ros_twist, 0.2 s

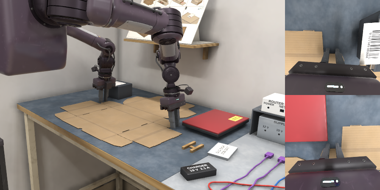R 583 -171 813, 1 -16 -99, -100 -1 0, 19. L 605 311 813, 2 15 -99, 99 -11 1, 19. Base. Camera -324 -821 1239, 71 65 -26, 68 -73 2

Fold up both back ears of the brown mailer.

right_twist: {linear: {x: -0.026, y: 0.001, z: 0.001}, angular: {x: 0.00, y: 0.00, z: 0.00}}
right_gripper: {position: 0.020}
left_twist: {linear: {x: -0.026, y: 0.003, z: 0.001}, angular: {x: 0.00, y: 0.00, z: 0.00}}
left_gripper: {position: 0.020}
cmd_vel: {linear: {x: 0.002, y: 0.000}, angular: {z: 0.00}}
